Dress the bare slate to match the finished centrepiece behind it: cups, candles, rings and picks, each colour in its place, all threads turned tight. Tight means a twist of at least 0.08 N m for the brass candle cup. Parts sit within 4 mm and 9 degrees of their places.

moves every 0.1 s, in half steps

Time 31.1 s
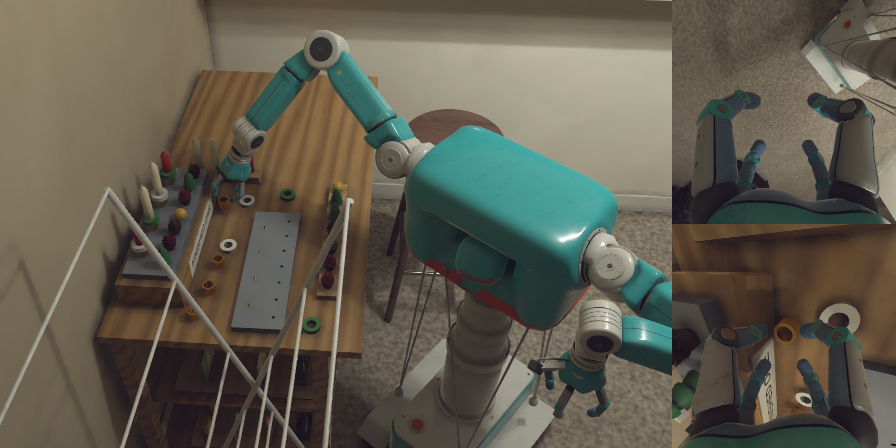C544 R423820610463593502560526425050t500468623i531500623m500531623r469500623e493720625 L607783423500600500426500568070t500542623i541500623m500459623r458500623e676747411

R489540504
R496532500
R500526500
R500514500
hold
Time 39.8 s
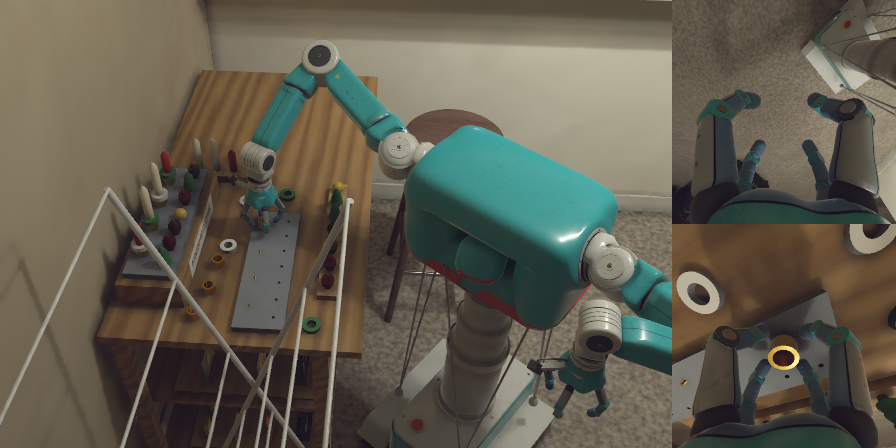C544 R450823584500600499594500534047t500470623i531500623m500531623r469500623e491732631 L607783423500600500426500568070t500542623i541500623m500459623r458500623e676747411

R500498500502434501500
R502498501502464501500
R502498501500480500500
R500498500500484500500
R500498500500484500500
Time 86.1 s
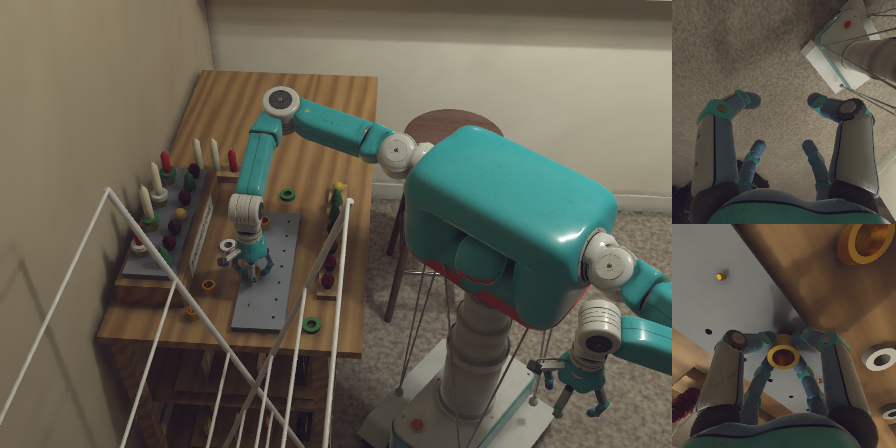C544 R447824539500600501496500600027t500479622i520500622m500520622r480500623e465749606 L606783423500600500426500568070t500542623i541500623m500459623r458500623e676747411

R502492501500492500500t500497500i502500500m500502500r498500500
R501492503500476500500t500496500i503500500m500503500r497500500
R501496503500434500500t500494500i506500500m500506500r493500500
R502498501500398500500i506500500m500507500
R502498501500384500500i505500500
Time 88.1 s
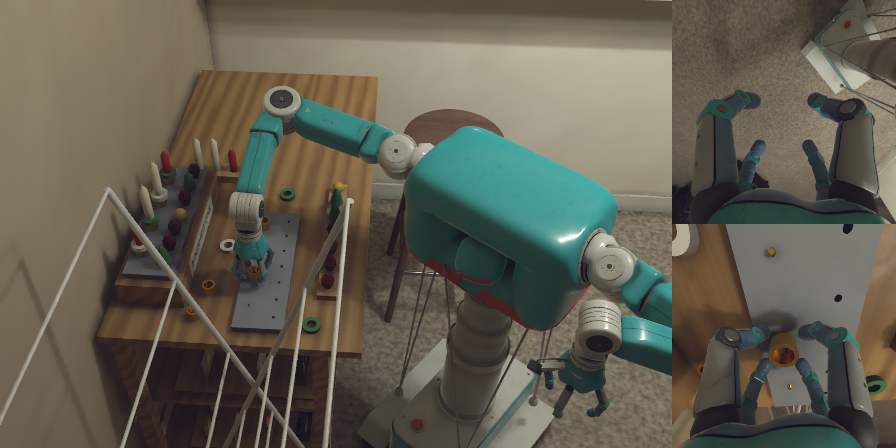C544 R447823539500600500565500424044t500471623i529500623m500529623r471500624e466750606 L607783423500600500426500568070t500542623i541500623m500459623r458500623e676748411

R502498501500382500500
R502496501500380500500
R501496503499380502500e501492498
R500498500499380502500
R500498500500380500500
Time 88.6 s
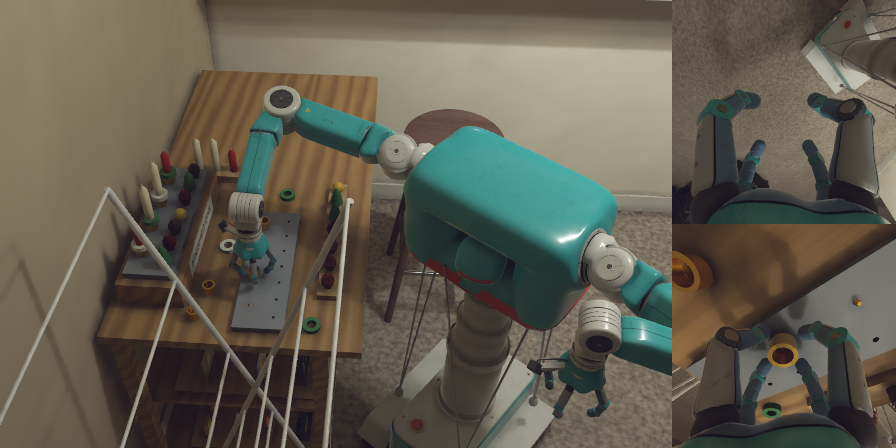C544 R447823539500600500599500515044t500471623i529500623m500529623r471500624e466749606 L607783423500600500426500568070t500542623i541500623m500459623r458500623e676748411

R502498501500382500500
R502496501500382500500
R502496501499396502500
R500498500500440500500
R499498502
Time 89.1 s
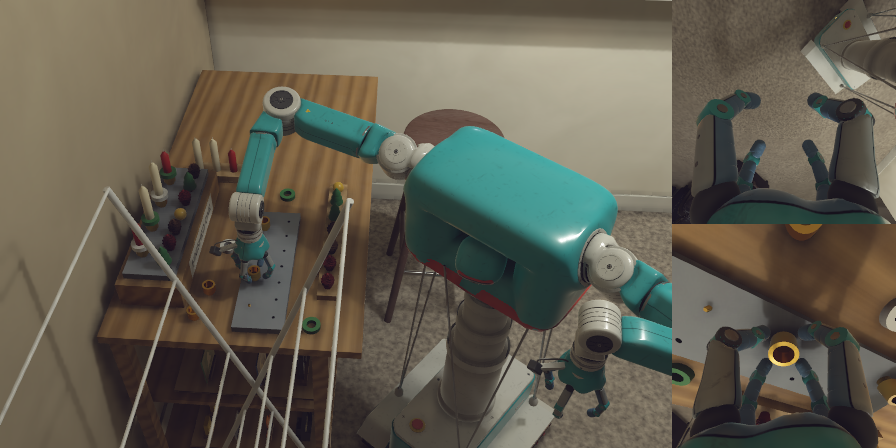C544 R447823539500600501538499593044t500471623i529500623m500529623r471500624e466750606 L607783423500600500426500568070t500542623i541500623m500459623r458500623e676748411

hold
hold
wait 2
R500500500
hold
R501500503
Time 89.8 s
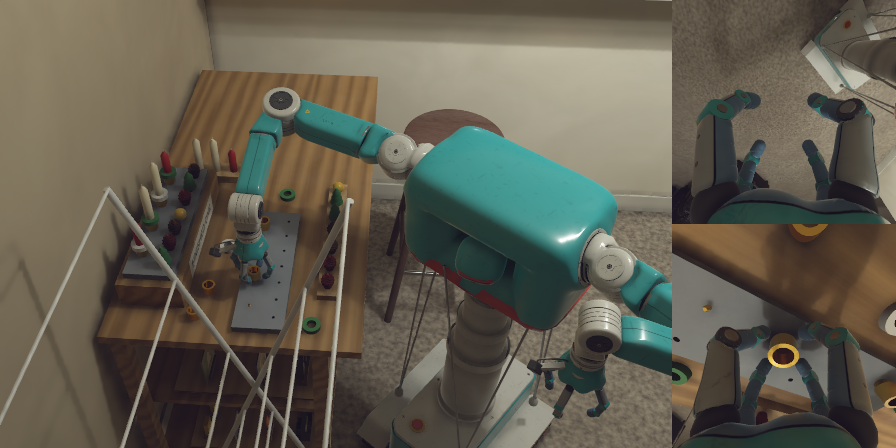C544 R447824539501600501537499593044t500471623i529500623m500529623r471500624e465750606 L607783423500600500426500568070t500542623i541500623m500459623r458500623e676748411

hold
hold
Rt500502500i499500501m500499501r503500500
R500498500498502499500t500506500i491500501m500491501r506500500
R500498500497508501500i490500500
R500496500499522502500t500506500i494500500m500494500r506500500
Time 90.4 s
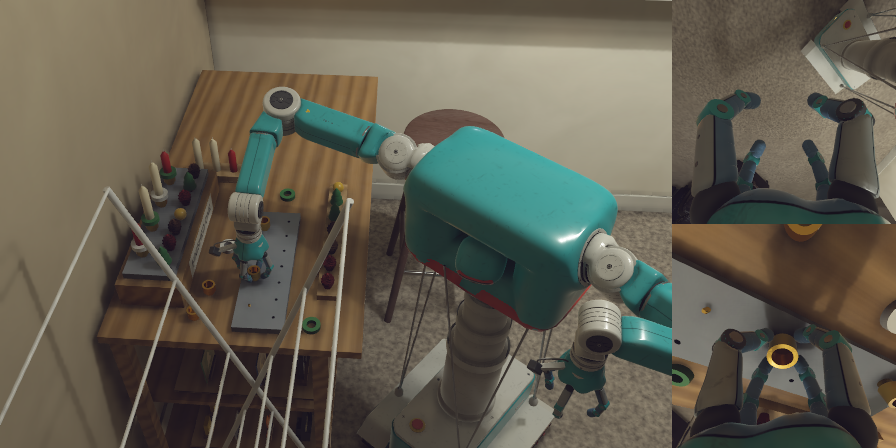C544 R447824539500600500541500591032t500476623i522500624m500522624r476500624e466750606 L607783423500600500426500568070t500542623i541500623m500459623r458500623e676748411

R502496501500556500500i497500499m500498499
R502498501501590498500t500506498i492500497m500491497r509500497
R502498501501606498500t500510495i485500493m500484493r515500493
R500498500500610500500t500513494i482500491m500481491r519500491
R500496500502610501500t500511495i484500493m500484492r516500492e499494497
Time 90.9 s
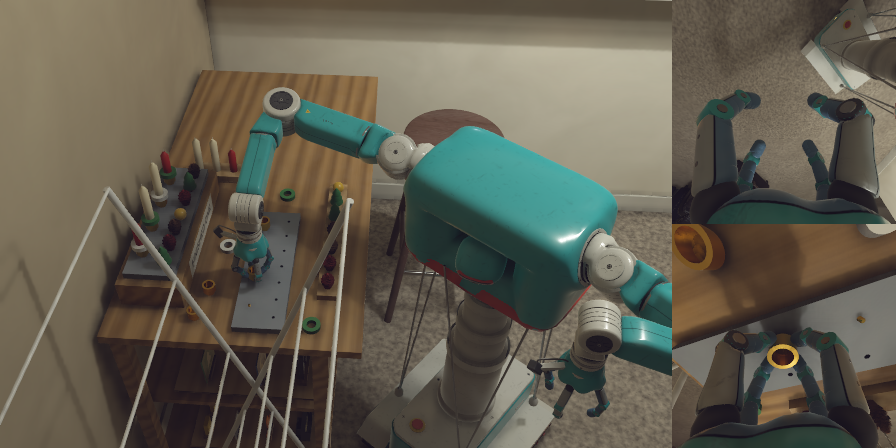C544 R447824539501600500596499527026t500480623i519500622m500519623r479500623e466751606 L607783423500600500426500568070t500542623i541500623m500459623r458500623e676748411

R500496500502610501500i485500493
R500496500500612500500
R499496502500612500500
R499496502500610500500r515500493
R499496502500610500500
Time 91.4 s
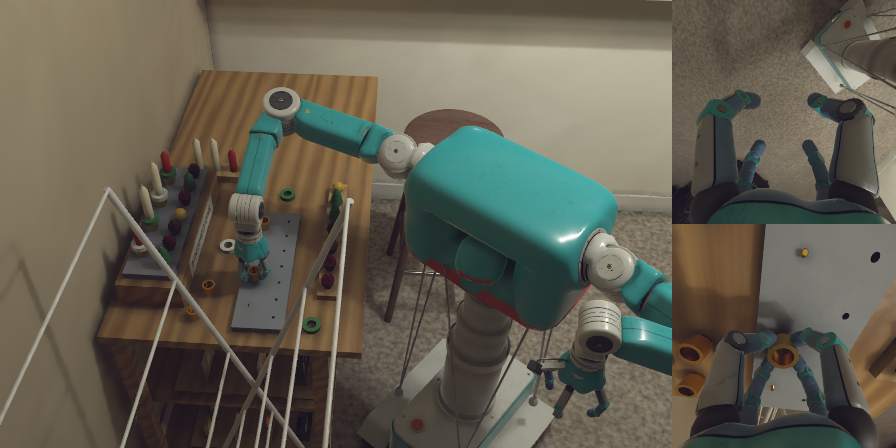C544 R447824539501600500572500431026t500480623i519500622m500519623r480500623e465750606 L607783423500600500427500568070t500542623i541500623m500459623r458500623e676748411

R499496502500610500500
R498496504502610501500
R498496504502610501500e500494500
R498496504500610500500
R498496504500610500500
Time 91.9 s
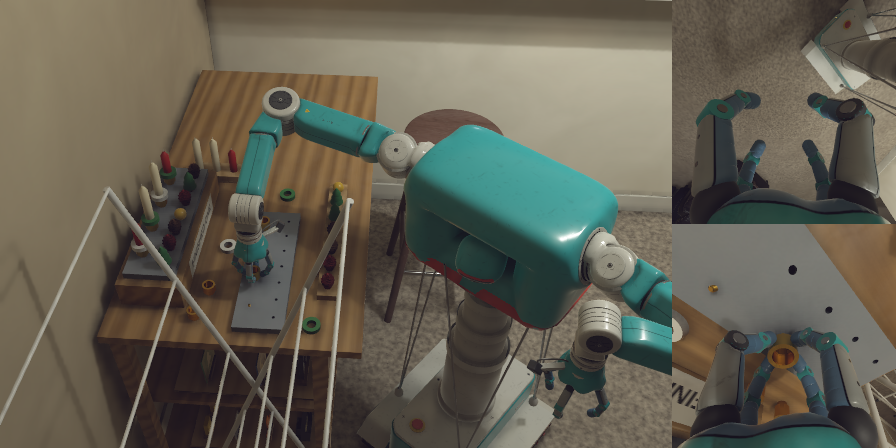C544 R447824539501600500478500402026t500480623i519500622m500519623r480500623e465750606 L607783423500600500426500568070t500542623i541500623m500459623r458500623e676747411

R498496504500612500500
R500496504500610500500
R500496504500610500500
R500496504503610499500
R500496504503610499500e500496500
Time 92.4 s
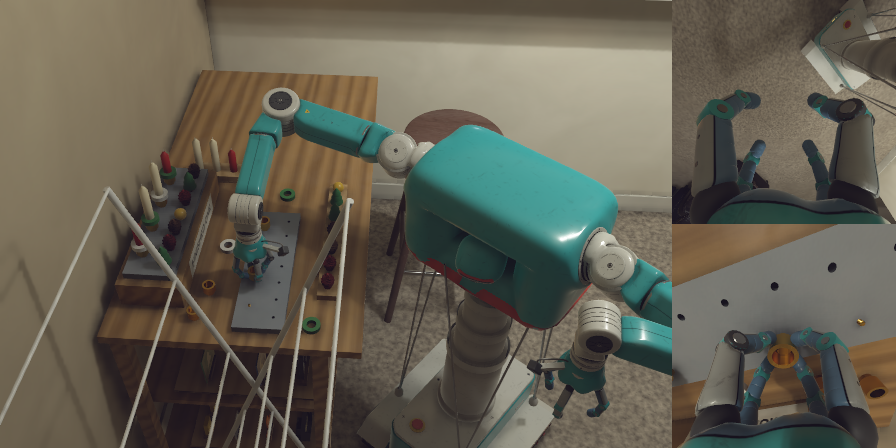C544 R447824539501600501405501469026t500480623i519500622m500519623r480500623e465750606 L607783423500600500427500568070t500542623i541500623m500459623r458500623e676747411

R500496504500610500500
R502496505500612500500
R503496503500610500500
R503496503501610498500
R503494503501610498500e501494498
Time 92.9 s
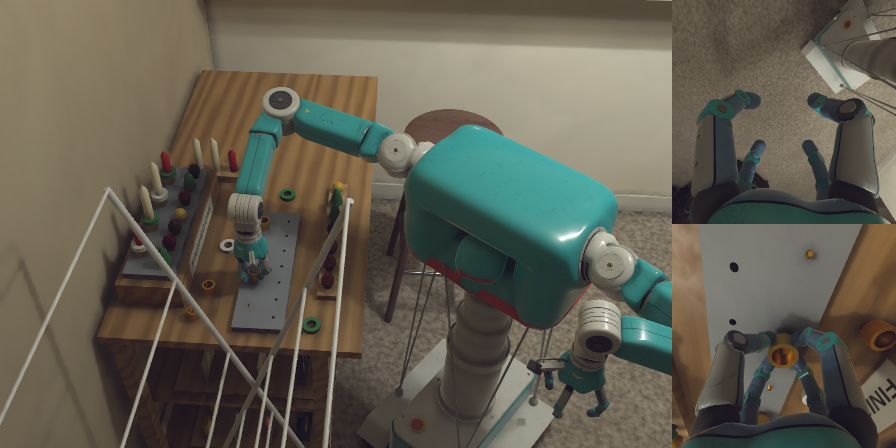C544 R447824539501600500425501566026t500480623i519500622m500519623r480500623e465750606 L607783423500600500427500568070t500542623i541500623m500459623r458500623e676747411

R503496503500610500500
R503494503500610500500
R502494501500604500500
R502496501500566500500
hold
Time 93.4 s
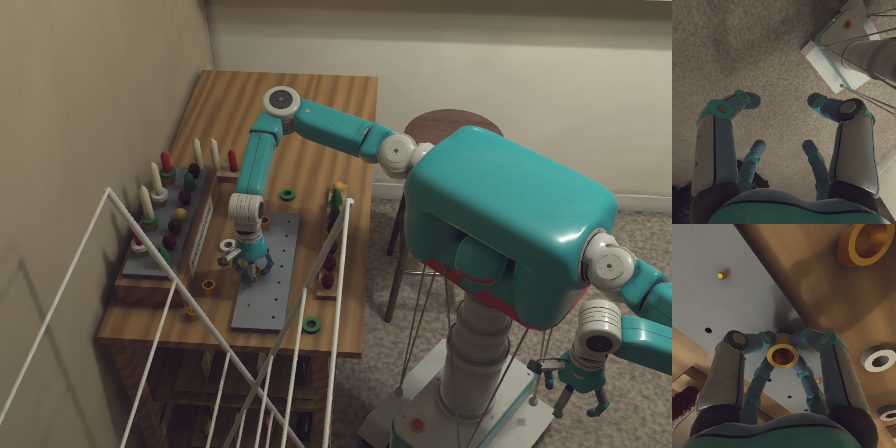C544 R447824539500600500495500600026t500479623i519500622m500519623r480500623e466750606 L607783423500600500426500568070t500542623i541500623m500459623r458500623e676747411

Rt500507497i490499495m500489495r509499496
Ri490499495r509499496
Ri490499495r510499496
Ri489499496r510499496
R502494501i489499496r511499496
Ri489499496r511499496
Ri488499495r511499496
Ri489499495r510499496
R502494501i489498495r510498496
Ri489498495r510498496
Rt500504499i495499498m500495498r505499498
Rt500501500i499500500m500499500r501500500
R502494501500496500500t500499500i501500500m500501500r498500500
R503494499500490500500t500497500i503500500m500503500r497500500
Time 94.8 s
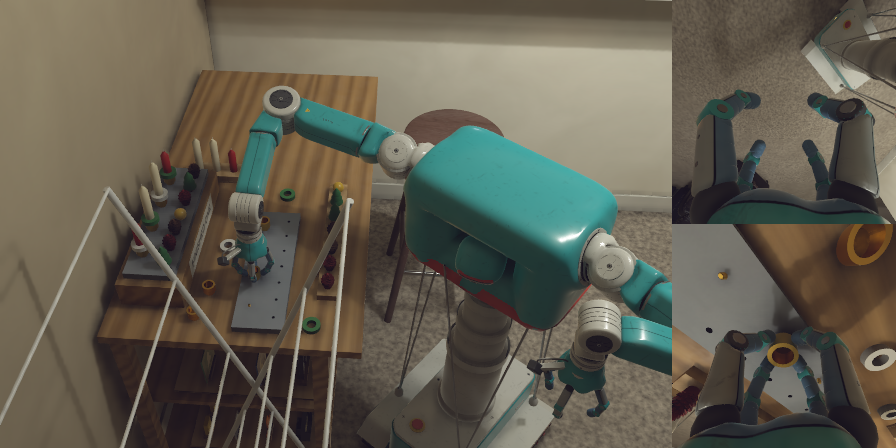C544 R447824539500600500494500600029t500478623i521500623m500520623r478500623e466749606 L607783423500600500427500568070t500542623i541500623m500459623r458500623e676748411

R503496499500466500500t500496499i504500499m500504499r496500499
R502498501500426500500t500494500i507500500m500507500r494500500
R502498501500398500500m500507500
R502498501500388500500m500505500
R502498501500388500500e500496500
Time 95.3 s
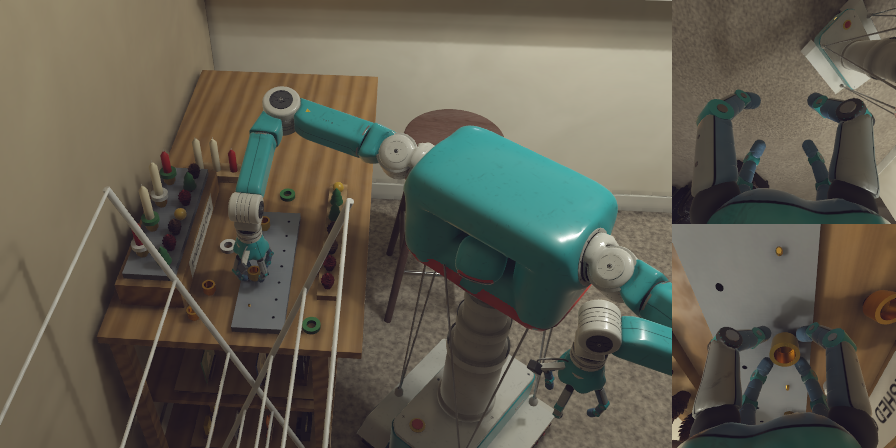C544 R447824539501600500431500572043t500472623i527500623m500528623r472500623e466750606 L607783423500600500426500568070t500542623i541500623m500459623r458500623e676748411

R499498502500388500500
R500496500500388500500i501500500
R502498501500390500500
R500498500500390500500
R500498500500388500500
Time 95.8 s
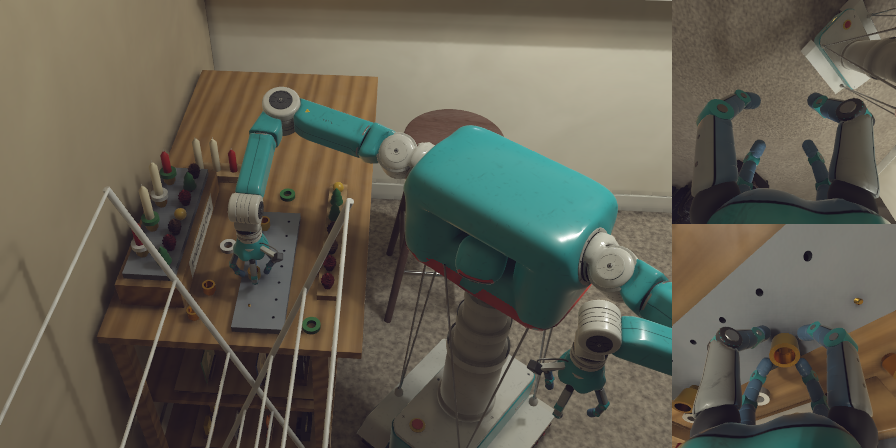C544 R447824539501600501403501477044t500471623i529500623m500529623r472500623e465750606 L607783423500600500426500568070t500542623i541500623m500459623r458500623e676747411

R501498503500388500500
R501496503500388500500e501496503
R500496500497388501500
R500498500497388501500
R501498503500388500500
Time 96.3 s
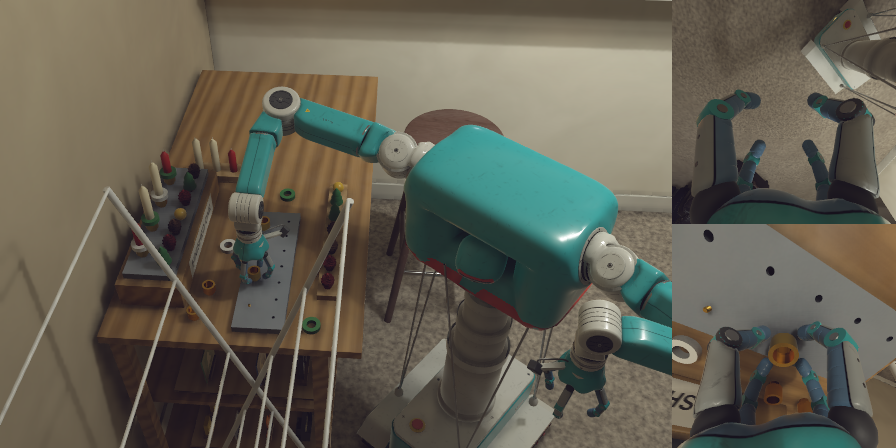C544 R447824539501600500472500404044t500471623i529500623m500529623r472500623e465750606 L607783423500600500426500568070t500542623i541500623m500459623r458500623e676747411

R502496501502388501500
R500498500500388500500e500496500
R500498500500388500500
R500496500499388502500
R502498501500388500500
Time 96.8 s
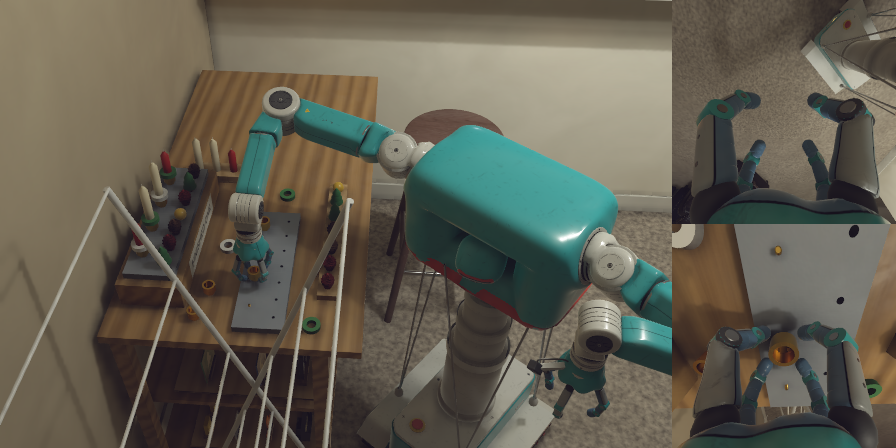C544 R447824539500600501561500421044t500471623i529500623m500529623r472500623e465750606 L607783423500600500427500568070t500542623i541500623m500459623r459500623e676747411

R501498503500388500500
R502498501500388500500
R500496500499388502500
R500496500500388500500
R501498503500414500500e501492498
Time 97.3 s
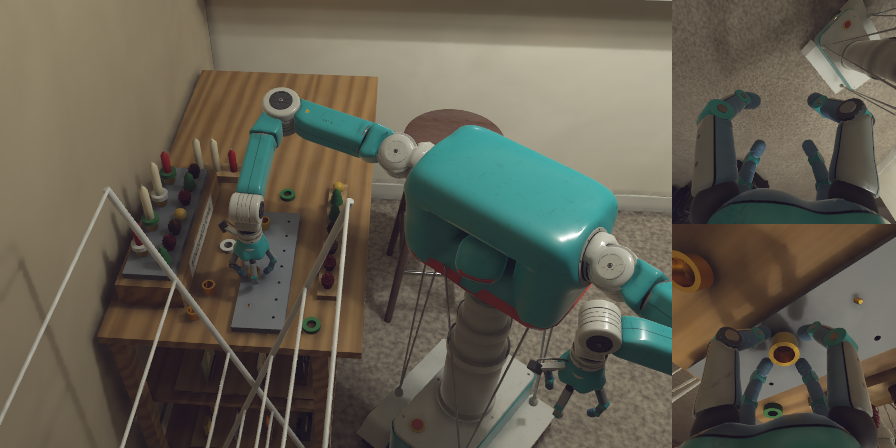C544 R447823539500600501597500524044t500471623i529500623m500529623r472500623e465751606 L607783423500600500426500568070t500542623i541500623m500459623r458500623e676747411

R502498501500458500500
hold
hold
hold
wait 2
R499500502
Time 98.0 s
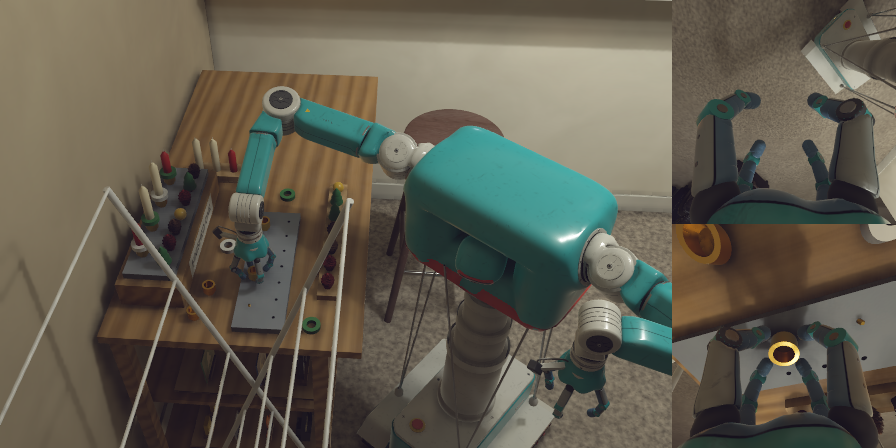C544 R447823539500600501591500542044t500471623i529500623m500529623r472500623e465750606 L607783423500600500426500568070t500542623i541500623m500459623r458500623e676748411

hold
hold
hold
Rt500505500i491500500m500492500r505500500
R502498501498504499500i490500500m500489500
R502498501498510499500t500505500i495500500r505500500
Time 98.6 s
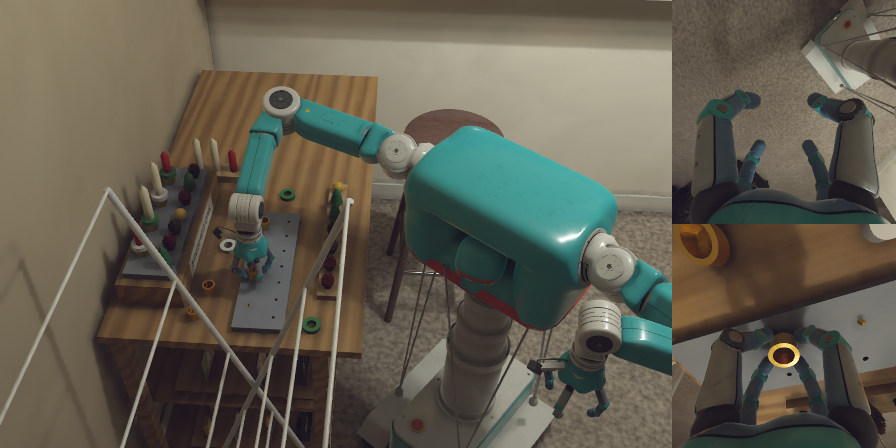C544 R447824539501600500592500540033t500476623i522500624m500522623r475500623e466750606 L607783423500600500426500568070t500542623i541500623m500459623r458500623e676748411

R500496500500520500500t500505500i495500500m500495500r505500500
R500496500500552500500t500505500i499500500m500501500r505500500
R500498500500584500500t500501499i497500499m500498499r502500499
R502498501500598500500t500508496i486500494m500485494r511500495
R502498501500600500500t500512494i480500490m500478490r517500491
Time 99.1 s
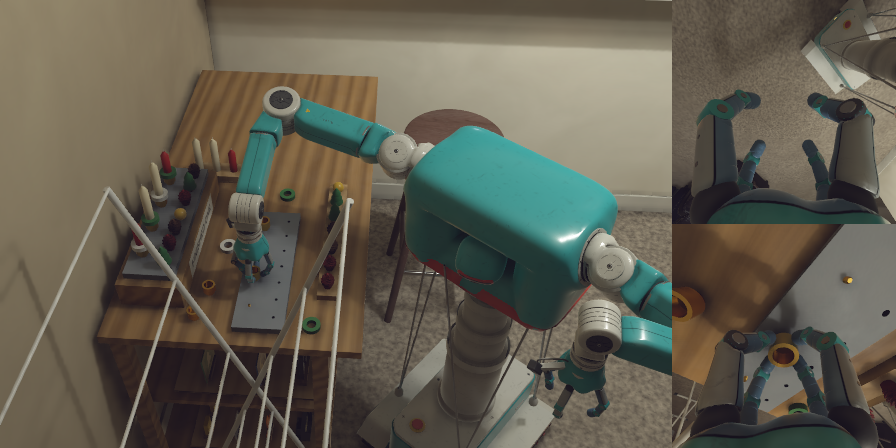C544 R447824539500600500597500476027t500479623i520500623m500520623r479500623e466750606 L607783423500600500427500568070t500542623i541500623m500459623r458500623e676748411

R500496500500600500500m500480490
R500496500500600500500t500513494i479500489m500479489r519500491
R500496500500600500500t500515492i477500487m500477487r521500489
R500496500500600500500m500476486r522500488
R500496500500600500500r521500489
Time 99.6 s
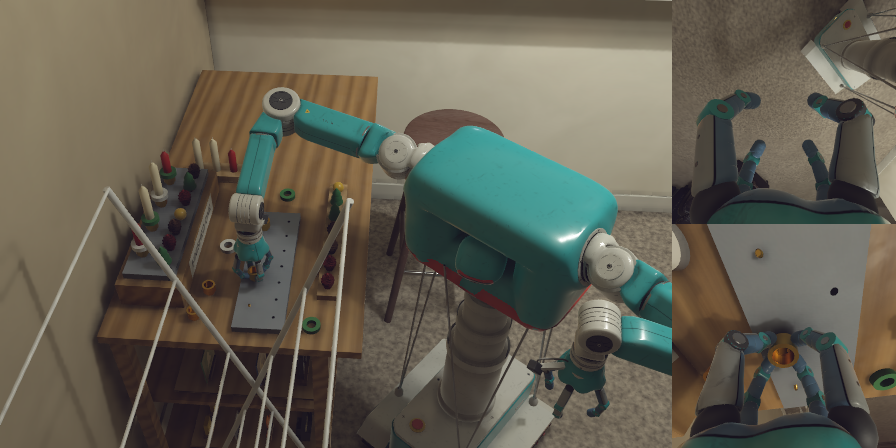C544 R447824539500600500538500408025t500480622i519500623m500519623r480500622e465750606 L607783423500600500426500568070t500542623i541500623m500459623r458500623e676748411

R500496500500600500500t500515492r522500488
R499496502500600500500i476500486m500475486e500494500
R499496502500602500500
R501496503500602500500
R501496503500598500500
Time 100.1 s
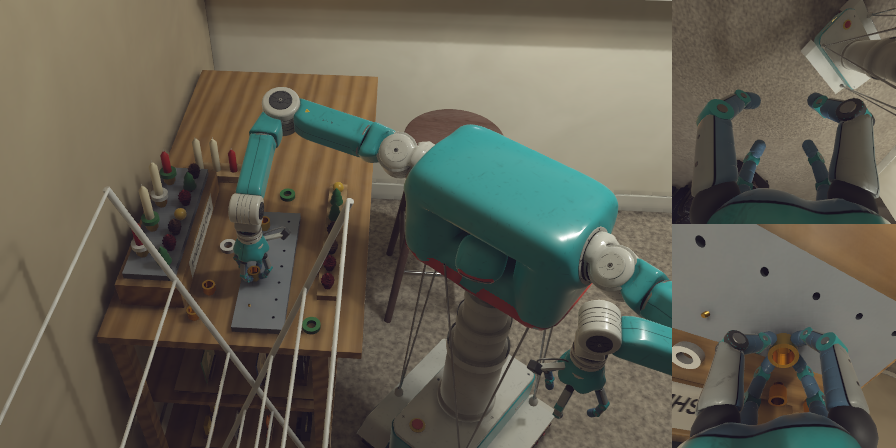C544 R447824539500600500448500415025t500480622i519500623m500519623r480500622e465750606 L607783423500600500426500568070t500542623i541500623m500459623r458500623e676747411

R501496503501582498500
R501496503501566498500
R501496503500558500500
R502494501500556500500
R502494501500556500500
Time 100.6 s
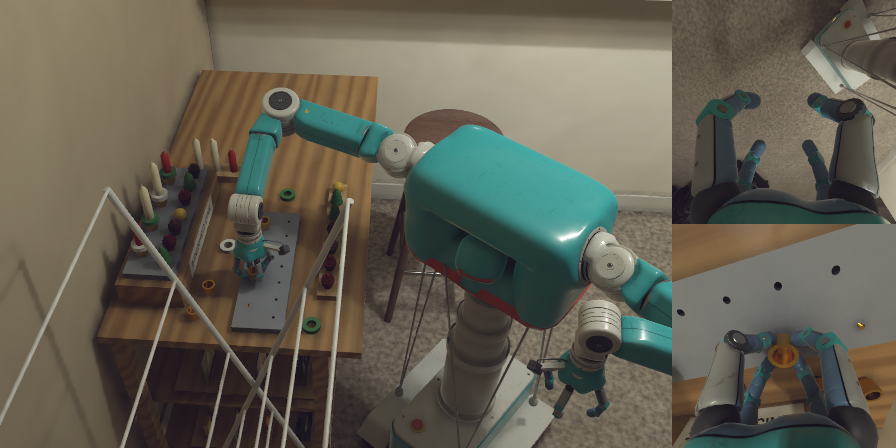C544 R447824539501600501408501460025t500480622i519500623m500519623r480500622e465750606 L607783423500600500427500568070t500542623i541500623m500459623r458500623e676747411

R502496501500554500500
R502496501500542500500
R502496501500498500500
hold
Rt500517491r524500487
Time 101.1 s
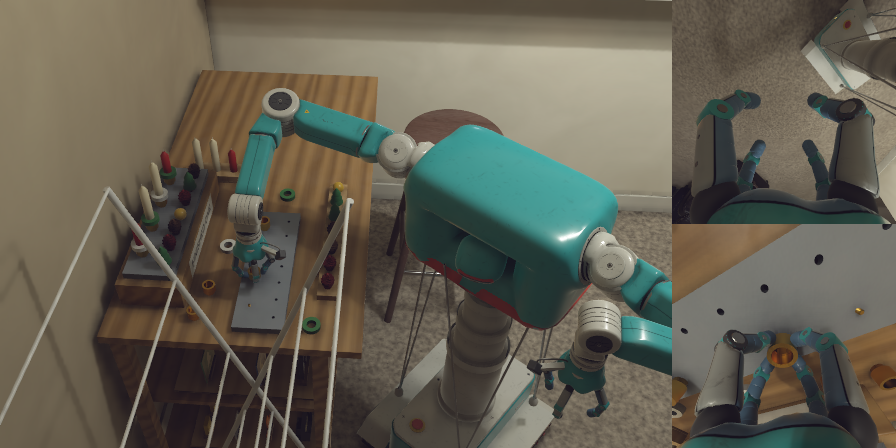C544 R447824538500600500404501473026t500479622i519500622m500518623r480500622e465751606 L607783423500600500426500568070t500542623i541500623m500459623r458500623e676747411

hold
hold
R503496503500508500500t500518491i476500486m500475485
R503496503500518500500i475500485m500474484r525500486
R503496503500522500500
R502496501500500500500
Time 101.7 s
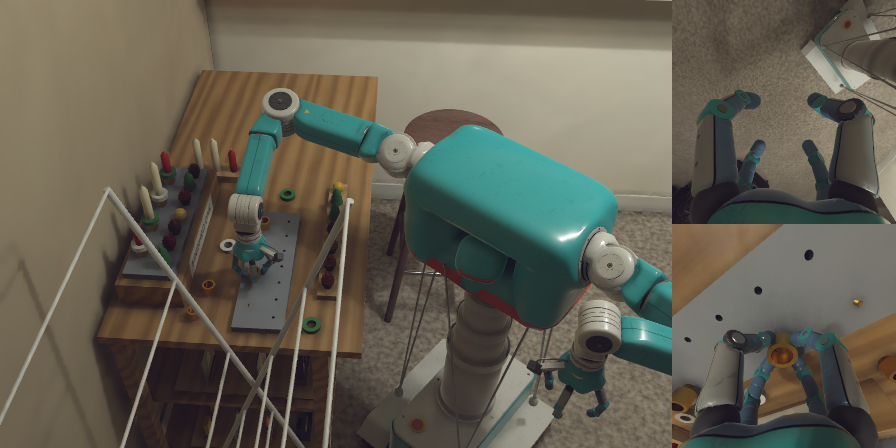C544 R447824539500600500401500484025t500479622i518500622m500518622r480500622e465751606 L606783423500600500426500568070t500542623i541500623m500459623r458500623e676747411

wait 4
Ri477500487m500476486r524500487
Rt500509496i488500495m500488494r512500495
Rt500499500i500500501m500500501r500500501
Rt500498500i502500500m500501500r499500500
Rt500497500i503500500m500502500r498500500
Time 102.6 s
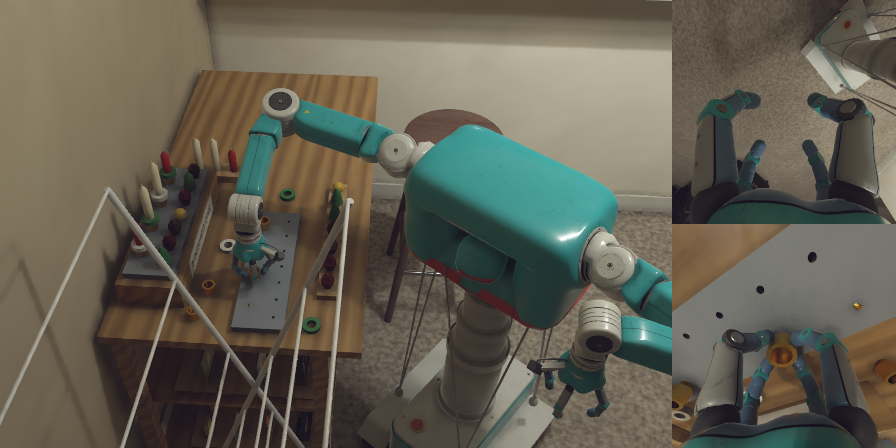C544 R447824538500600500402500480029t500477623i520500623m500520623r477500623e465751606 L607783423500600500426500568070t500542623i541500623m500459623r458500623e676747411

Rt500497500i503500499m500503499r497500499
Rt500492500i510500499m500511499r491500499
Rt500485500i517500500m500521499r484500500
Rt500488500m500517500r487500500
Rm500510500
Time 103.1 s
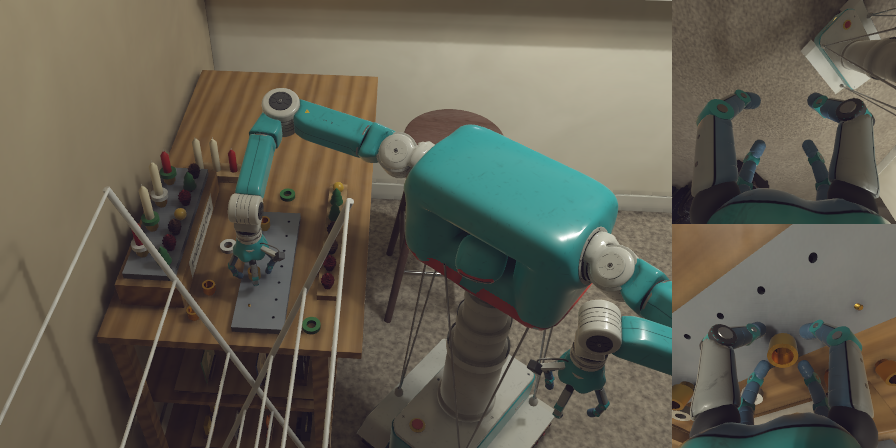C544 R447824538500600500402501480059t500464623i534500623m500536623r465500623e465751606 L607783423500600500426500568070t500542623i541500623m500459623r458500623e676747411

Ri505500500r496500500
hold
hold
R496484500500498500500
R490464498500494500500
